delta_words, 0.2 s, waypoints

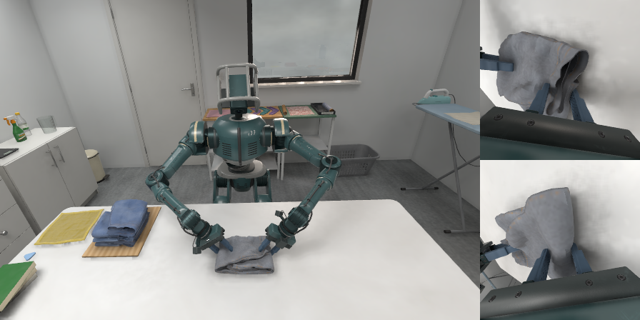R -90 776 690, 58 82 0, -82 58 1, 40. L 76 776 685, -56 83 2, 83 56 0, 40. Base. Camera 803, -2 46 89, 100 4 0

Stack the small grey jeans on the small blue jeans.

R right 5 down 3 near 1 tipaway 0 close 6 L left 6 down 4 near 1 tipleft 1 close 6 B500500500
